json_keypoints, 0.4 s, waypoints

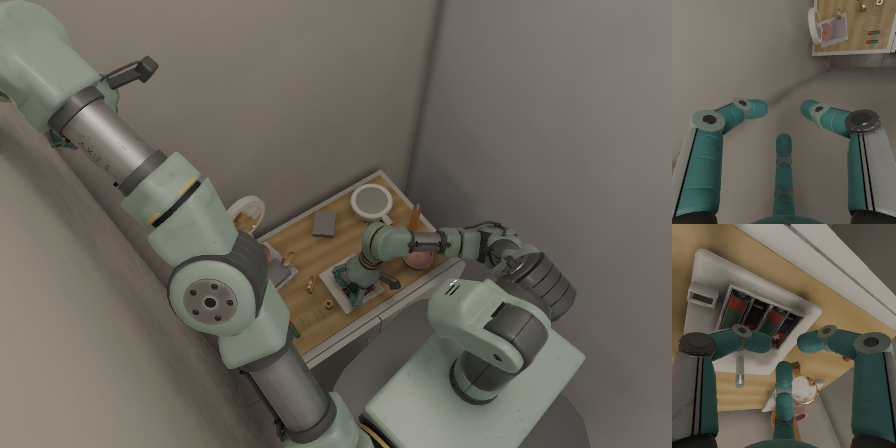R 397 -142 54, 13 30 -95, 15 94 31, 28, tips 0 -22 132, 19 11 133, -19 11 133. L 583 153 773, 41 -20 -89, -89 -30 -34, 40, tips 0 28 147, 24 -14 146, -24 -14 147. Base. Camera 35 236 1265, 38 -35 -86, -69 -72 -2
{"right": {"points": [381.4, -177.5, 167.2, 392.8, -164.6, 45.9, 400.2, -119.2, 61.2], "thumb": [0.0, -21.7, 132.4], "index": [19.4, 11.5, 132.9], "middle": [-19.4, 11.4, 133.1]}, "left": {"points": [534.3, 177.6, 879.7, 556.5, 144.1, 762.8, 609.6, 162.2, 782.8], "thumb": [0.0, 27.6, 146.6], "index": [24.0, -13.9, 146.2], "middle": [-24.1, -14.1, 146.5]}, "base": [0.0, 0.0, 0.000]}

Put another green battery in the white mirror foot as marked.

{"right": {"points": [405.4, -60.6, 160.2, 418.7, -45.0, 39.4, 425.9, 0.2, 55.9], "thumb": [0.0, -21.8, 132.9], "index": [19.6, 11.8, 133.4], "middle": [-19.5, 11.4, 132.9]}, "left": {"points": [535.7, 177.9, 878.6, 557.7, 144.3, 761.6, 611.0, 162.5, 781.7], "index": [24.4, -14.0, 146.3], "middle": [-24.4, -14.1, 146.1]}, "base": [-0.1, 0.0, 0.000]}
